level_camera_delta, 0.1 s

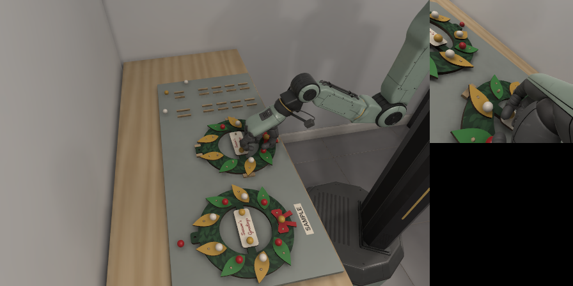R 124 729 666, -6 100 -1, -98 -6 -18, 13, tips 22 34 129, 23 78 130, 8 52 89, -13 48 79. Base. Camera 1636, -2 72 69, 100 3 0

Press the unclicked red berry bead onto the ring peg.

R500505500500500501501t500500500i500500500m500500500r500500500 B500500500
